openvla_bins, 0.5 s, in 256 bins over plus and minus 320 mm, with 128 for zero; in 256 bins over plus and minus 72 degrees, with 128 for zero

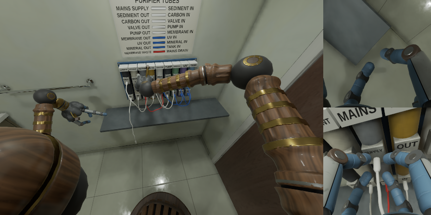R -134 -187 813, -22 -33 92, 56 73 39, 39, tips 0 -29 178, 29 0 179, -1 29 179, -29 0 179. L -532 80 789, 21 48 85, 7 86 -50, 24, tips 0 22 179, 146 0 158, 0 -22 179, -146 0 157. Base. Head 15 44. Camera 1587, 0 -72 -70

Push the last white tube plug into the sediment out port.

129 127 125 128 128 128 51 128 128 128 128 128 128 128 128 128 128 128 128 128 128 128 128 128 128 32 128 128 128 128 128 128 128 128 128 128 128 128 128 128 128 128 128
